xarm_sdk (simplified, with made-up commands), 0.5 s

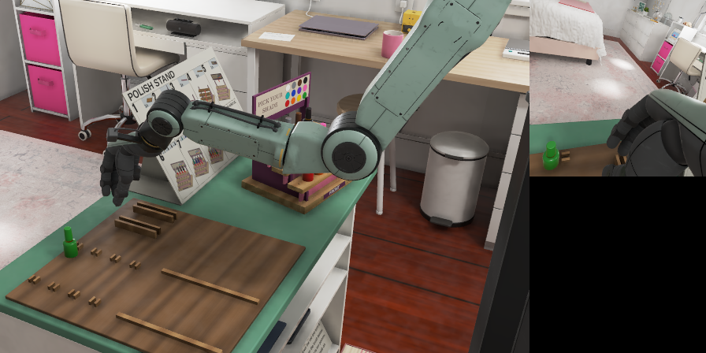R 712 -249 133, 27 12 -95, 43 -90 1, 22, tips 19 36 149, 30 76 150, 9 77 150, -13 49 80. Base. Camera 480 900 803, -6 -87 -48, -100 6 2
arm.set_servo_cartesian([712.3, -248.8, 132.9, 179.6, -17.3, 25.7])
arm.set_gripper_position(162)
arm.move_thumb(19.0, 35.7, 148.5)
arm.move_index(30.5, 76.3, 150.3)
arm.move_middle(8.7, 77.2, 150.0)
arm.move_ring(-13.4, 48.6, 79.6)
base.move(0.0, 0.0, 0.0)

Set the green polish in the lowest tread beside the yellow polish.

arm.set_servo_cartesian([795.0, -209.1, 114.1, 179.9, -17.9, 32.1])
arm.set_gripper_position(159)
arm.move_thumb(19.1, 36.1, 148.6)
arm.move_index(30.4, 76.2, 150.3)
arm.move_middle(8.6, 76.7, 150.0)
arm.move_ring(-13.4, 48.6, 79.7)
base.move(0.0, 0.1, 0.0)
